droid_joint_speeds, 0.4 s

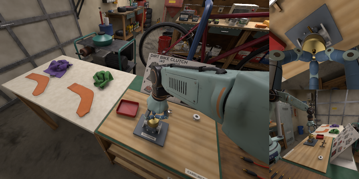R joints -48 19 91 -9 62 -169, 335 371 147, 1 1 -100, -76 -65 -1, 8, tips 0 -12 131, 11 5 132, -10 6 131. Torso joints 205. Base. Camera 41 261 615, 57 45 -69, 62 -78 0

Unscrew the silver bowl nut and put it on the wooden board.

[-0.15, 0.03, -0.08, -0.02, 0.08, 0.14, 1.00, 0.000, 0.000, 0.000, 0.000, 0.000, 0.000, 0.000, 0.000, 0.000, 0.000, 0.000, 0.000, 0.000]
